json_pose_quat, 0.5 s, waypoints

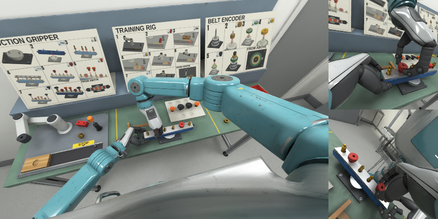R 369 -48 87, 0 0 -100, -98 -17 0, 24, tips 15 27 125, 21 66 125, 4 66 125. L 367 4 45, 0 -79 -62, -100 -1 0, 17, tips 15 -25 124, 14 -69 125, 6 -45 63. Base. Head -14 54. Camera 106 -18 615, 56 -14 -81, -25 -97 0
{"right": {"position": [0.369, -0.048, 0.087], "rotation": [0.000, 0.766, -0.643, 0.002], "gripper": 0.024, "thumb": [0.015, 0.027, 0.125], "index": [0.021, 0.066, 0.125], "middle": [0.004, 0.066, 0.125]}, "left": {"position": [0.367, 0.004, 0.045], "rotation": [0.310, 0.638, -0.633, 0.310], "gripper": 0.017, "thumb": [0.015, -0.025, 0.124], "index": [0.014, -0.069, 0.125], "middle": [0.006, -0.045, 0.063]}, "base": [0.000, 0.000, 0.000], "head": [-0.250, 0.950]}

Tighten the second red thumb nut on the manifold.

{"right": {"position": [0.368, -0.048, 0.087], "rotation": [-0.003, 0.552, -0.834, 0.001], "gripper": 0.005, "thumb": [0.018, 0.049, 0.117], "index": [0.020, 0.053, 0.121], "middle": [0.004, 0.059, 0.122]}, "left": {"gripper": 0.001, "thumb": [0.018, -0.061, 0.110], "index": [0.021, -0.033, 0.109]}}
